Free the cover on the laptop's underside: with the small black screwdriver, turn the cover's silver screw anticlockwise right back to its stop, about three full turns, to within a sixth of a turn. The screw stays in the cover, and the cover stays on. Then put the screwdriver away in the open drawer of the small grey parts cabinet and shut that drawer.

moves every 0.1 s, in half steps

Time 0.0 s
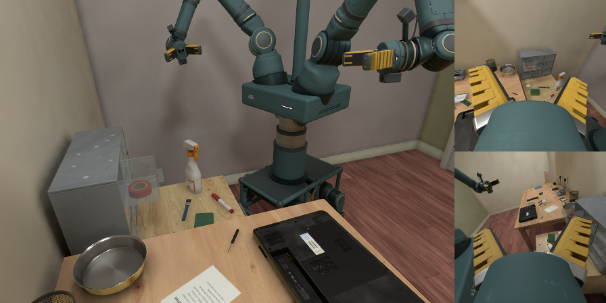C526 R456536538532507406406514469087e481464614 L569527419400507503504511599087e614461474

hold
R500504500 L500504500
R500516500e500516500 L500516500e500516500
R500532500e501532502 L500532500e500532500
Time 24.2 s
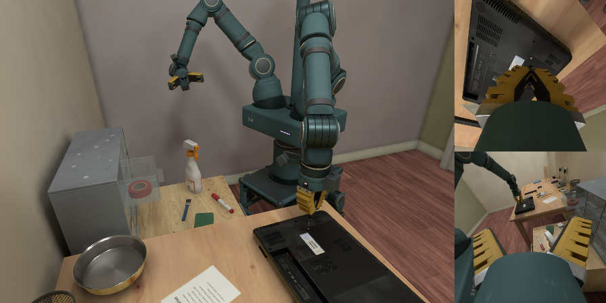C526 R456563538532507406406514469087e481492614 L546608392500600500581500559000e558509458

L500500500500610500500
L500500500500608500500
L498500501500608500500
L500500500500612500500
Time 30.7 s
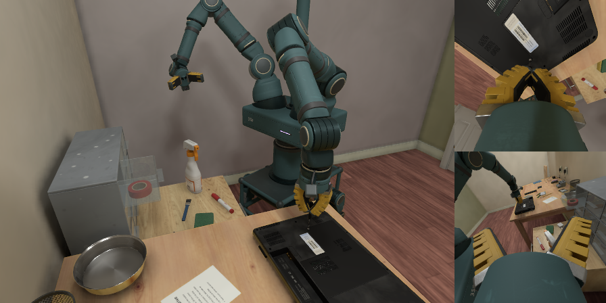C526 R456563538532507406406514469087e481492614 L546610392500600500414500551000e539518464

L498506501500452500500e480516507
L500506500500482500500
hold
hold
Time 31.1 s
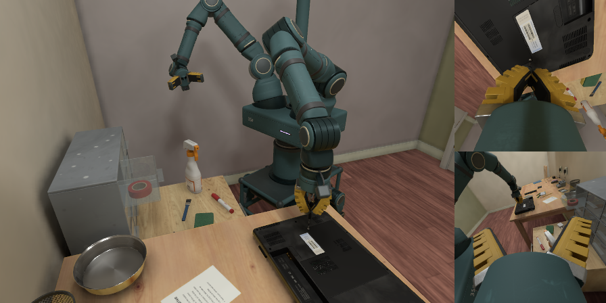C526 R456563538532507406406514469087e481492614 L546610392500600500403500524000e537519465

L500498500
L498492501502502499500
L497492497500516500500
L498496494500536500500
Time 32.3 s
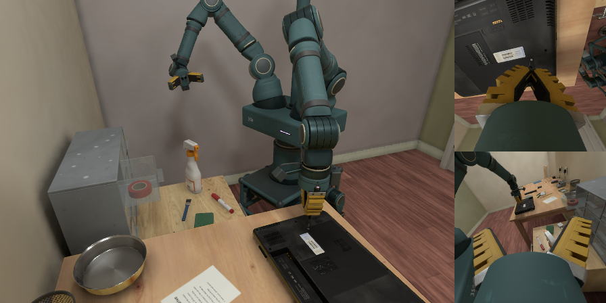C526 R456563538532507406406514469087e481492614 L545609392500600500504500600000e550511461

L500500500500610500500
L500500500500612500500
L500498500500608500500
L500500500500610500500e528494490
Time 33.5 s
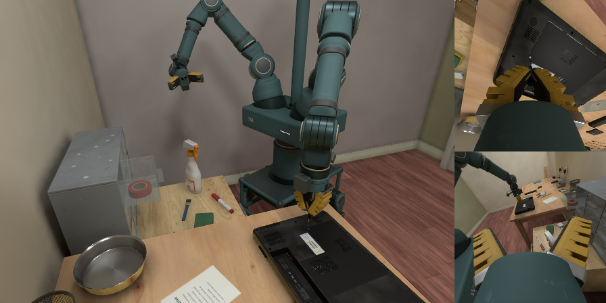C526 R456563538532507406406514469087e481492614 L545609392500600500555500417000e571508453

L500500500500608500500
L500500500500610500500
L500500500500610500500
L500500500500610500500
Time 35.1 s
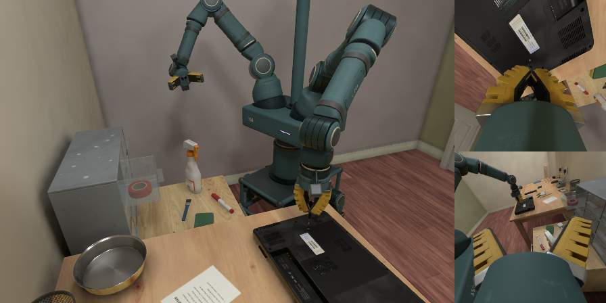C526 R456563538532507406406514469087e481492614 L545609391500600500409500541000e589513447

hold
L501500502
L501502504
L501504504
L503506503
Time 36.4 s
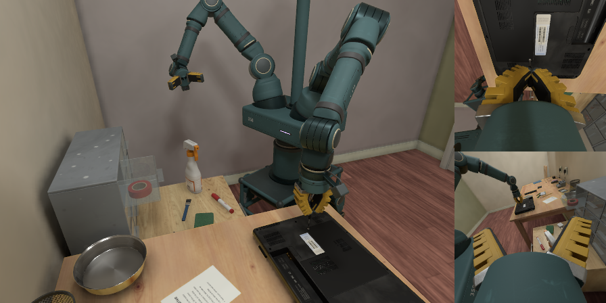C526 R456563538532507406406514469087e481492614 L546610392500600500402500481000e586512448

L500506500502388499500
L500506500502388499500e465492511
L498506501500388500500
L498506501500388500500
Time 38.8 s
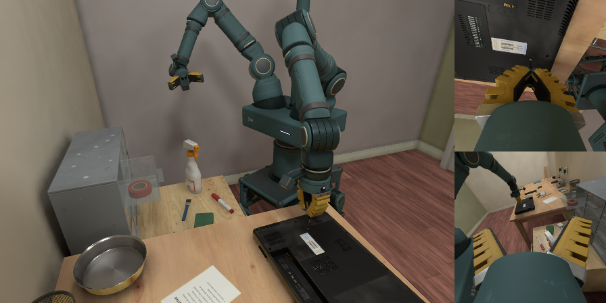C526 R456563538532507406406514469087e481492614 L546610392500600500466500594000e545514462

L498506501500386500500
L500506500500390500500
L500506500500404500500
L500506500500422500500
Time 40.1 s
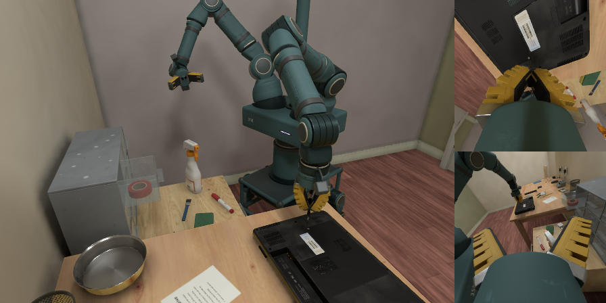C526 R456563538532507406406514469087e481492614 L544606393500600499403500525000e536518467

L445446507495512504500
L427440509492516506500
L412438514490518506500
L405440517488520505500
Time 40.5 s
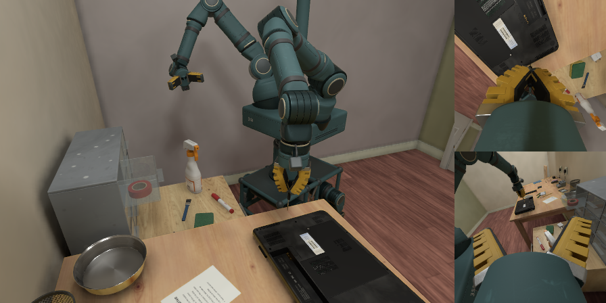C526 R456563538532507406406514469087e481492614 L532596394496600495406498534000e534512475

L402444517488520505500
L402446517488520507500
L403450521488522507500
L398452525487524506500
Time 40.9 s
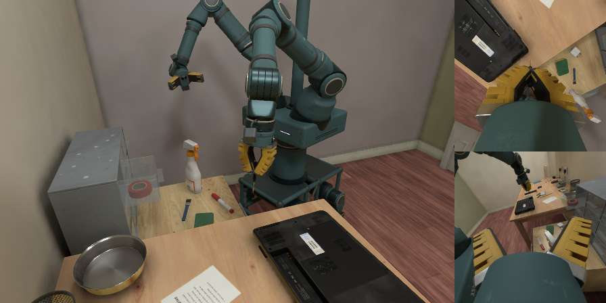C526 R456563538532507406406514469087e481492614 L509582399490599486413498549000e531507484

L398458528485522504500
L397462529484522506500
L396466532484524506500
L398472534483524504500e471510540
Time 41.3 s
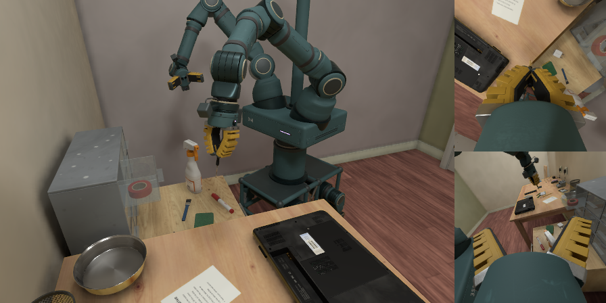C526 R456563538532507406406514469087e481492614 L490575404484596479421501562000e527507492

L396478538481524503500
L399484541481524503500
L397490545481526503500
L399498548480524501500
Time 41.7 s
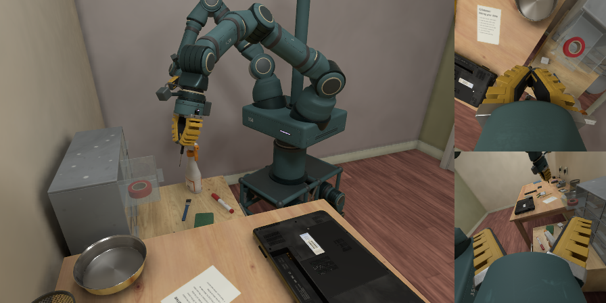C526 R456563538532507406406514469087e481492614 L466570414477592469435510576000e520510500

L399504551479524502500
L400512555479524502500
L407518555479524500500
L418520551482520500500
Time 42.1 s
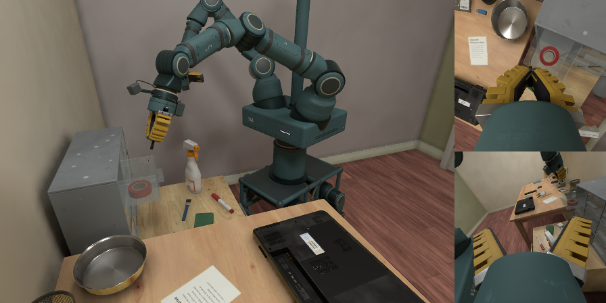C526 R456563538532507406406514469087e481492614 L445573425470586459449522583000e514517508

L432520544484516500500
L452516533487512500500
L470510520493508501500
L485504510496504501500
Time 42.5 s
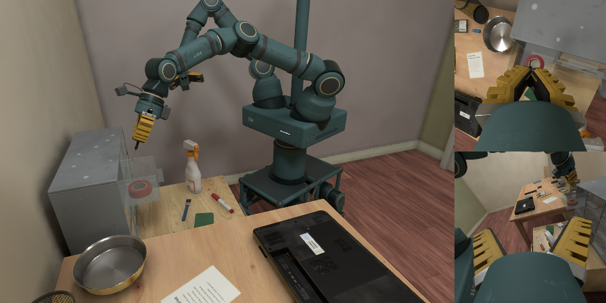C526 R456563538532507406406514469087e481492614 L434576432467583454457530585000e510522513

hold
hold
L502500499
hold
hold
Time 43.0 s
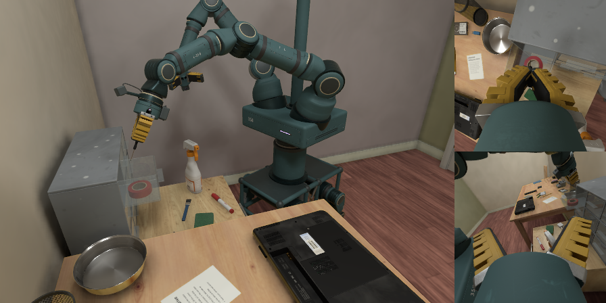C526 R456563538532507406406514469087e481492614 L433576433466582454457530585000e510523513

L496510495
L491522486
L483542477
L479556468
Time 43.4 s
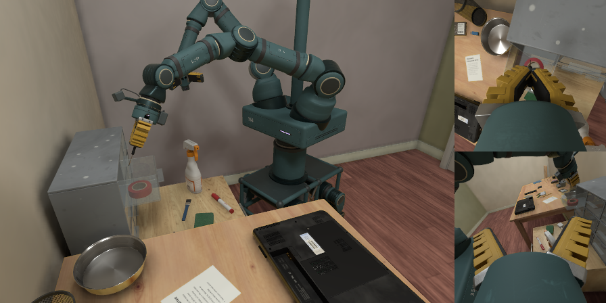C526 R456563538532507406406514469087e481492614 L431581430466582454457530585000e509527510

L472566464
L472568461
L475564464
L477554470
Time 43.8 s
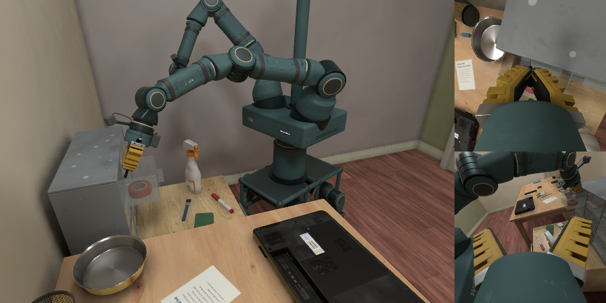C526 R456563538532507406406514469087e481492614 L426595422467582454457530585000e507543498

L483540477
L489528483499500498500
L494516492
L497510497499500496510
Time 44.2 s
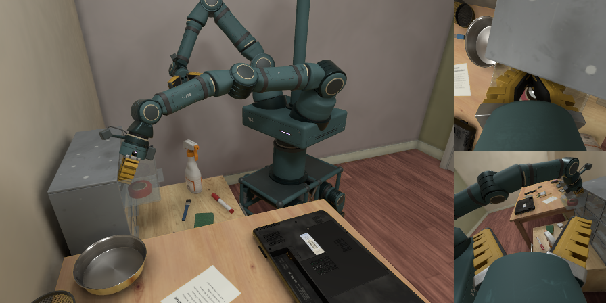C526 R456563538532507406406514469087e481492614 L423601419467582453458531585000e508553490

L498504501499500498506
L500502500
hold
hold
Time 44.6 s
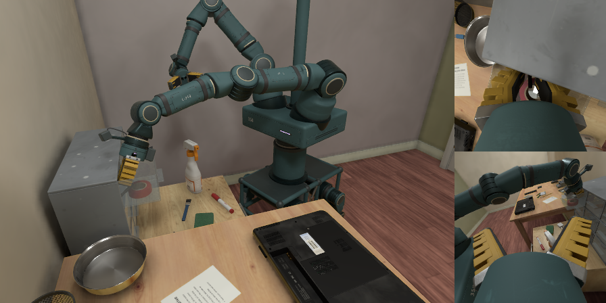C526 R456563538532507406406514469087e481492614 L423602419468582453458532585015e508554489

hold
hold
hold
hold
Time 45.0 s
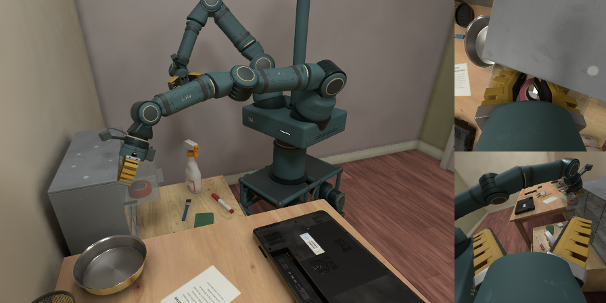C526 R456563538532507406406514469087e481492614 L423602419468582453458532585014e508554489

L504494502
L507484505
L512468511
L520458514
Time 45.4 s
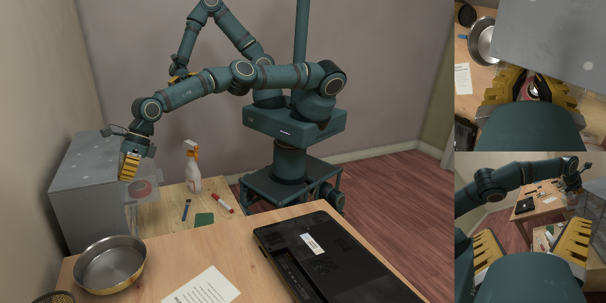C526 R456563538532507406406514469087e481492614 L424599419468582453458532585014e507549493

L531448518501500502500
L541444521502500506500e505412559
L555450522503500513500
L566466523505498519500
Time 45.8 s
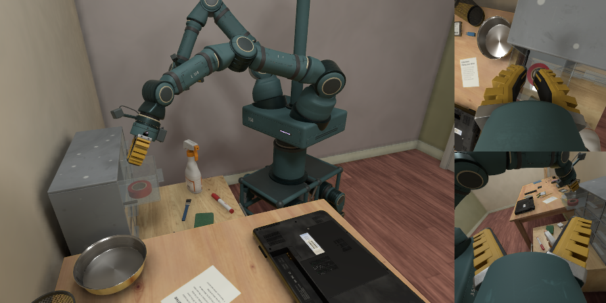C526 R456563538532507406406514469087e481492614 L433587424463581454456529585014e508530505

L575488523508498525500
L579502522507498530500
L562514521506498526500
L539520512505498519500
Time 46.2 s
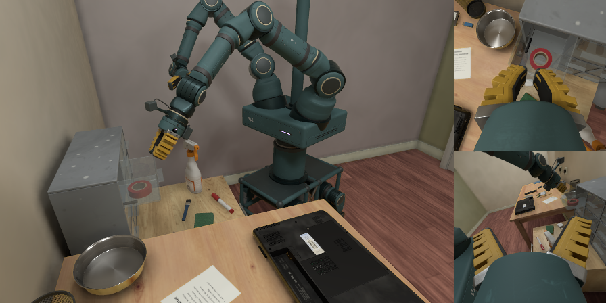C526 R456563538532507406406514469087e480492614 L448586429448574457451515586014e523506501

L521526506506498513500
L521526503506498513500
L517528504504500515500
L506536500503500516500
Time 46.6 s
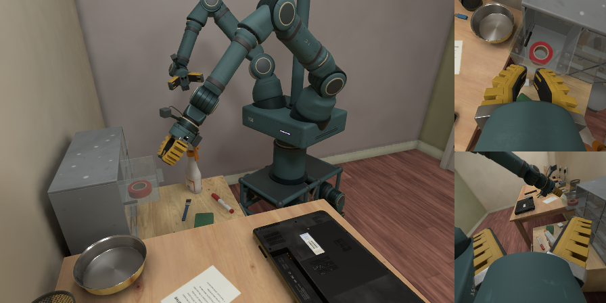C526 R456563538532507406406514469087e481492614 L452592430441570459449507585014e536503482

L494540500503500516500
L490532501503500513500
L496522501503500510500
L497510500
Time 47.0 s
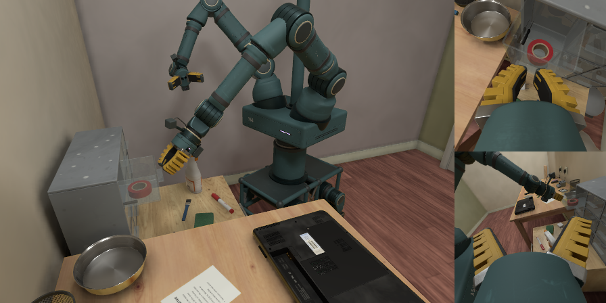C526 R456563538532507406406514469087e481492614 L451598430436565459448502585014e543511466

hold
L498500501
hold
hold
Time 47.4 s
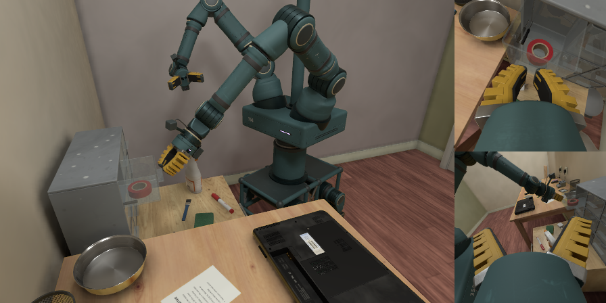C526 R456563538532507406406514469087e481492614 L451599430435564460448500585014e544511466

L496500498
L490500498
L479500494
L465500490498500501500
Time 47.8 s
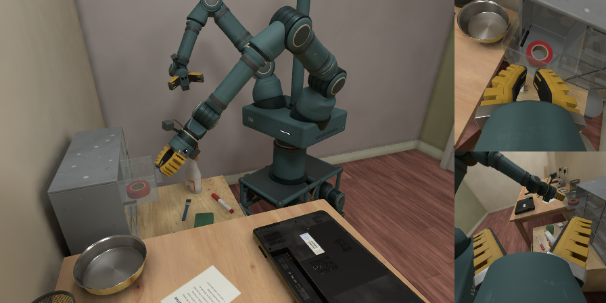C526 R456563538532507406406514469087e481492614 L448599429435564460448500585014e542512466

L450500487
L440502482498500504500
L431502480
L432502479498500504500
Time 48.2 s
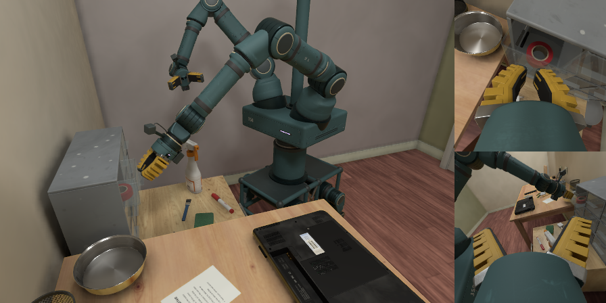C526 R456563538532507406406514469087e481492614 L435599425433563460448500585014e532518471

L437498485497500503500
L450498487497500503500
L465498493
L478500492
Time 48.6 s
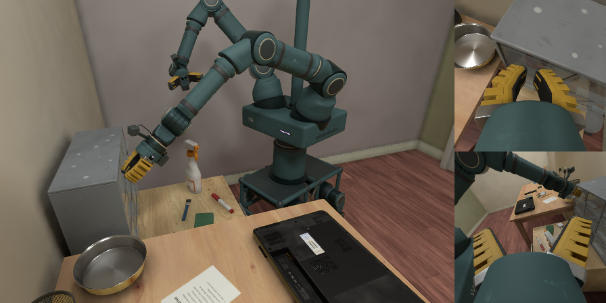C526 R456563538532507406406514469087e481492614 L425599422432561459448500586014e521526480

L486500496498498501500
L490498498
hold
hold
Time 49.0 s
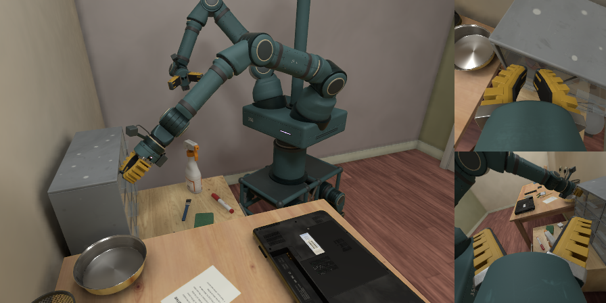C526 R456563538532507406406514469087e481492614 L425599422432561458448501586013e519527482

L500496500
L510492502
L531484508
L551472514501500502540
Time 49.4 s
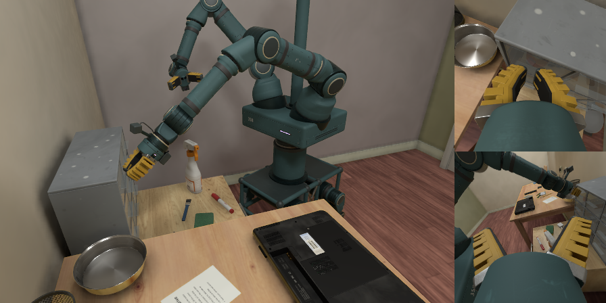C526 R456563538532507406406514469087e481492614 L429597423432560458448501585014e523523478

L568464519501500502540e578436456
L573456522500500500540e576432472
L573454525500500500540
L569456520500500500540
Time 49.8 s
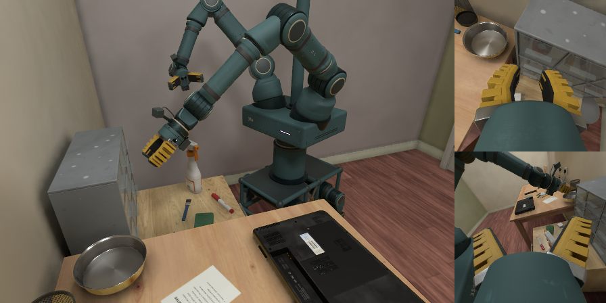C526 R456563538532507406406514469087e481492614 L444588428432560458448500585047e539510470

L554468515502500499540
L535478510502500499532
L515490506
L506498500
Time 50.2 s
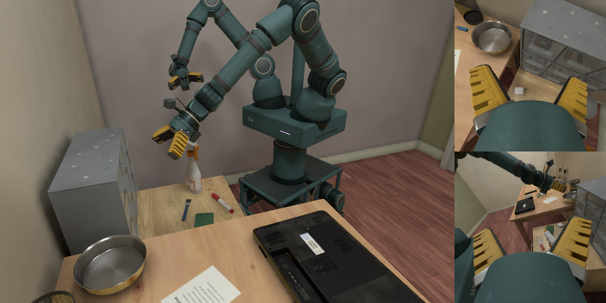C526 R456563538532507406406514469087e481492614 L450584430432560458448500585087e547503470

hold
hold
hold
hold
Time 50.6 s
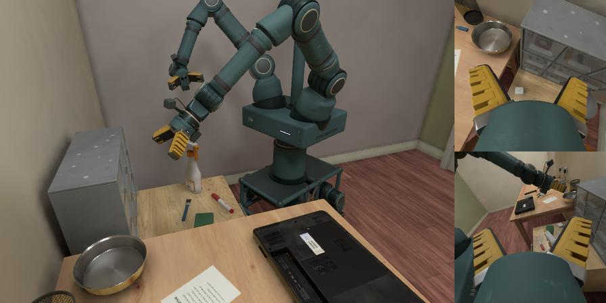C526 R456563538532507406406514469087e481492614 L450584430432560458448500585087e547503470

hold
hold
hold
hold
